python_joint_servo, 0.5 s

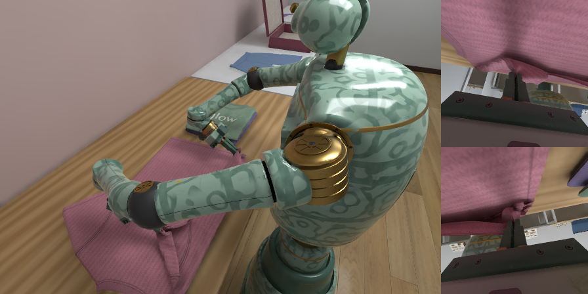R joints 73 32 -97 77 160 -130 94, 343 -201 56, -80 1 -60, -1 -100 0, 4. L joints 79 26 -98 57 160 -142 82, 431 247 70, -72 7 -69, -10 -99 0, 4. Torso joints 338. Base. Camera 103 625 725, 27 -75 -61, -94 -35 2
right.servo_j([1.280, 0.562, -1.697, 1.348, 2.794, -2.274, 1.634])
right.gripper.move(0.004)
left.servo_j([1.377, 0.454, -1.702, 0.992, 2.801, -2.483, 1.437])
left.gripper.move(0.004)
torso.move(0.338)
base.move(0.000, 0.000, 0.000)

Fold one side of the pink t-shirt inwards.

right.servo_j([1.267, 0.545, -1.684, 1.304, 2.757, -2.269, 1.602])
right.gripper.move(0.000)
left.servo_j([1.348, 0.365, -1.663, 0.845, 2.699, -2.507, 1.317])
left.gripper.move(0.000)
